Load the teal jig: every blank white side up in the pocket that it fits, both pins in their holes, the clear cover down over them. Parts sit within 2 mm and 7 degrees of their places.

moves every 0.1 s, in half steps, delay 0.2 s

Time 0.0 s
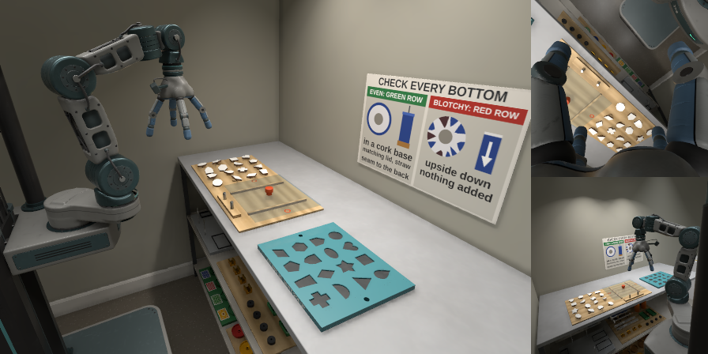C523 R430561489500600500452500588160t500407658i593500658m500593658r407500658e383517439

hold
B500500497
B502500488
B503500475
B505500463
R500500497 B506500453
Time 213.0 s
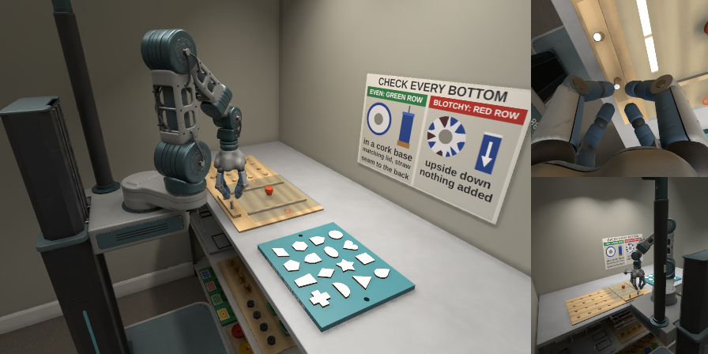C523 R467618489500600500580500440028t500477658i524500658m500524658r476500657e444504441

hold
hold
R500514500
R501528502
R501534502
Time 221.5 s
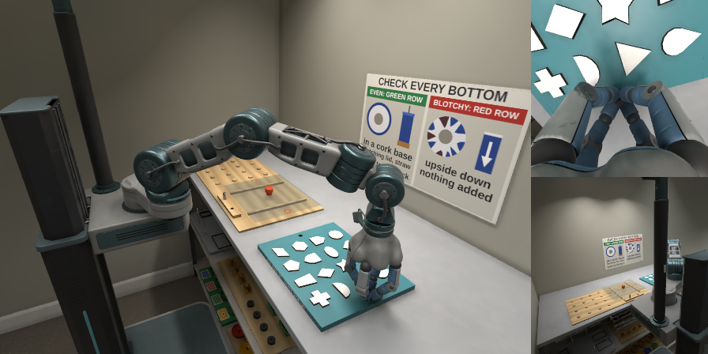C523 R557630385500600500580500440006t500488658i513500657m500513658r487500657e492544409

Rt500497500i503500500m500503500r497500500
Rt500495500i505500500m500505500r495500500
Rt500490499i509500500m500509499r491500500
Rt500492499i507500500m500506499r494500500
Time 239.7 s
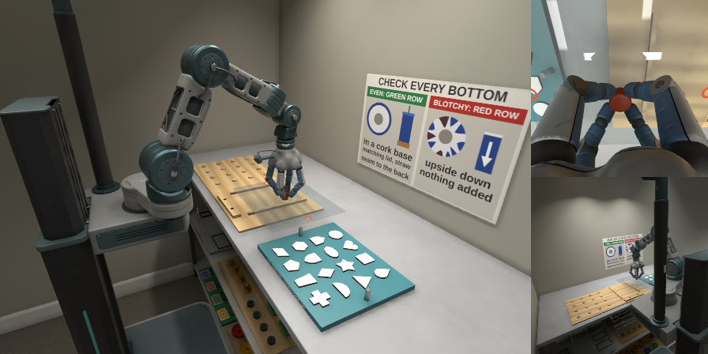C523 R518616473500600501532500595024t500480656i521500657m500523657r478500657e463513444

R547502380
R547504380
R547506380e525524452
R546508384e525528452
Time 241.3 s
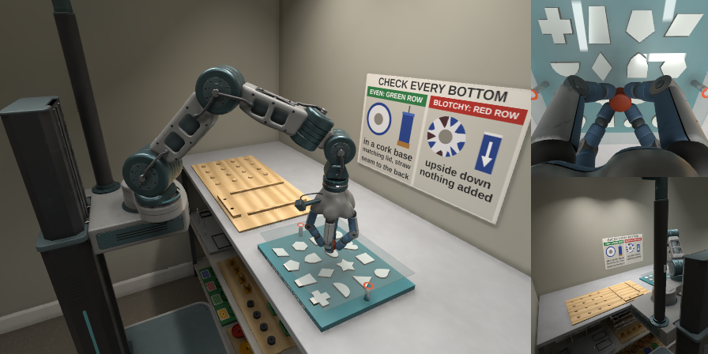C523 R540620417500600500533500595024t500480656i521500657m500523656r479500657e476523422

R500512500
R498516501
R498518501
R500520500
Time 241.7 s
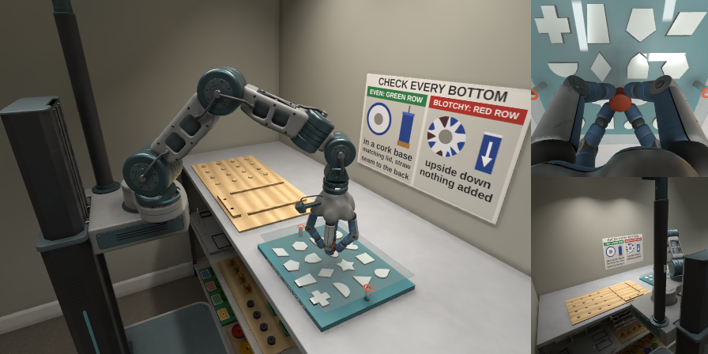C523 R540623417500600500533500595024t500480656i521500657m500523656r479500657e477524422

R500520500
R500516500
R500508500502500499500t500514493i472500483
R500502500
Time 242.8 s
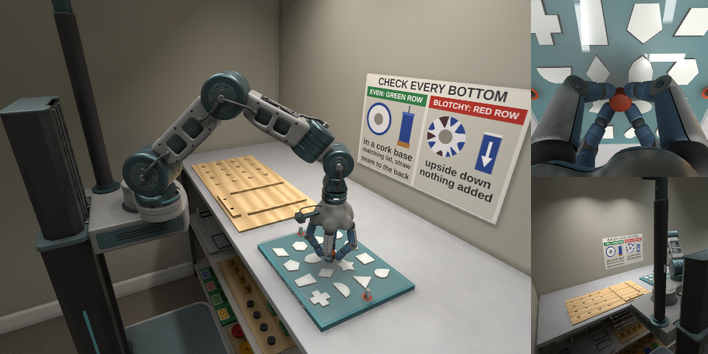C523 R540628417501600501533499595028t500478656i524500657m500526657r476500658e478526422

Rt500490501i510500500m500508500r490500500
Rt500493501i507500500m500505500r493500500
hold
R500496500
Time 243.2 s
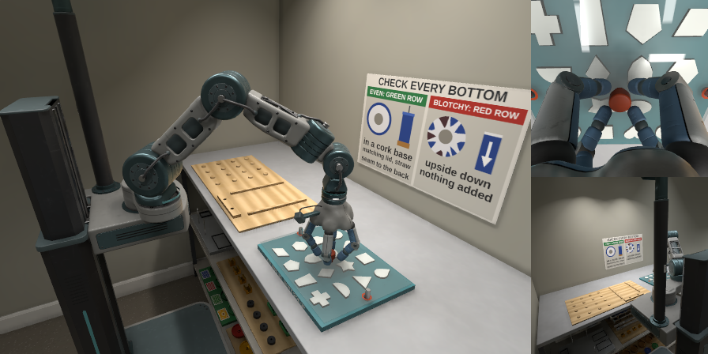C523 R540628417500600501533499595045t500468657i533500657m500533657r467500657e478526422

R500488500
R500468500
R500444500
R501420502
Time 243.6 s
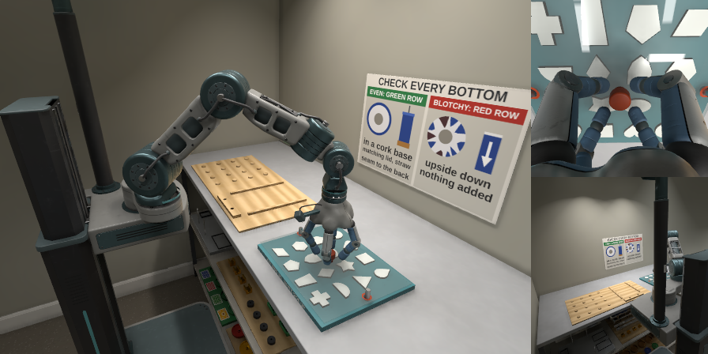C523 R540624417501600501533499595045t500468657i533500657m500533657r467500657e477525422

R503400500t500499500
R502398499e476478502
R500410500e480486501
R499434498
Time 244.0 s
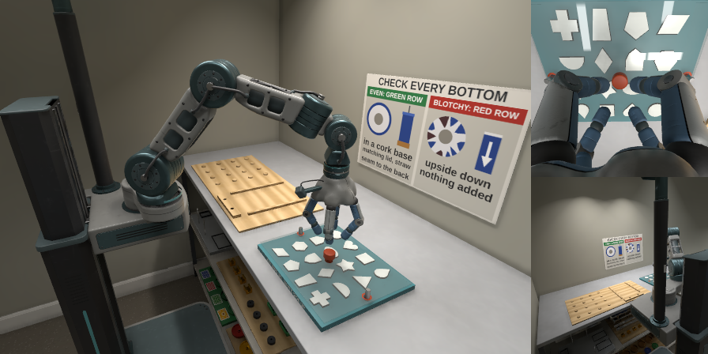C523 R541604417501600501533499595046t500467657i533500657m500533657r467500657e472519422

R500458500r501500500
R500480500
hold
hold
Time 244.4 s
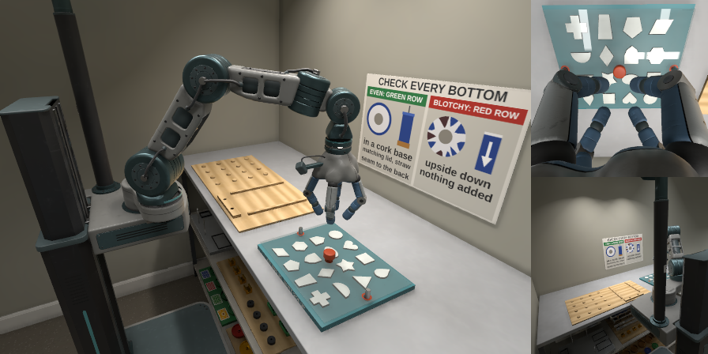C523 R541596417501600501533499595046t500467657i533500657m500533657r468500657e469517423

hold
hold
hold
hold
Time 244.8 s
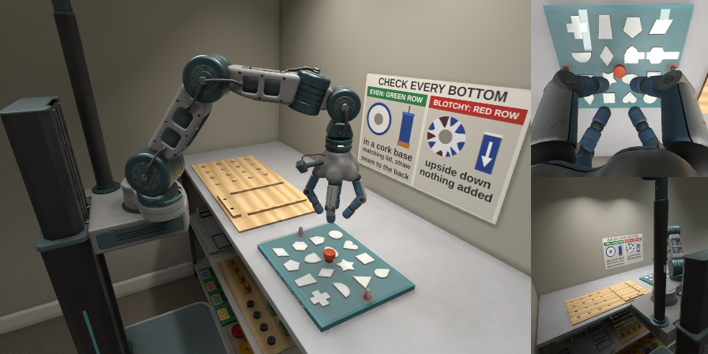C523 R541596417501600501533499595046t500467657i533500657m500533657r468500657e470517423

hold
hold
hold
hold
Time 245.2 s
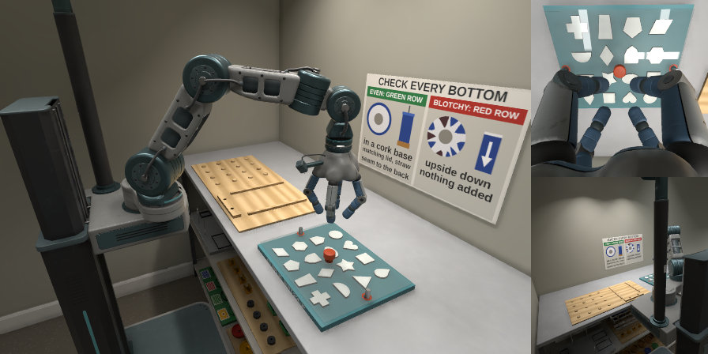C523 R541596417500600501533499595046t500467657i533500657m500533657r468500657e470517423

done
